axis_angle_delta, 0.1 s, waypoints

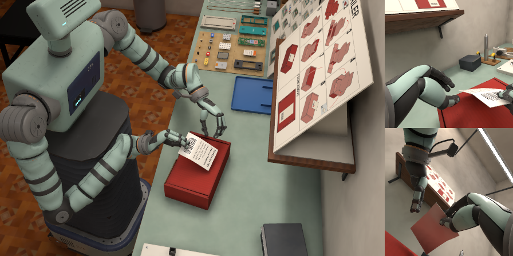R 471 -32 951, 96 15 -24, 24 1 97, 0, tips 15 34 104, 17 42 104, 3 39 104. L 528 38 947, 17 -58 -80, -98 -1 -19, 18, tips 13 -24 104, 18 -55 106, 4 -55 105. Base. Camera 771 -734 1935, -24 60 -76, 93 36 -1

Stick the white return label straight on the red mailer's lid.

right position: 0.5 0.2 -1.5; rotation: -0.90 -0.36 0.23 13.8; thumb: 0.1 2.0 -0.9; index: -0.1 -1.4 -0.7; middle: 0.1 -0.7 -0.4
left position: 0.0 0.0 0.0; rotation: -0.31 0.21 -0.93 0.4; gripper: 1.8; thumb: 0.0 0.0 0.0; index: 0.0 0.0 0.0; middle: 0.0 0.1 0.0
base: 0.0 0.0 0.0
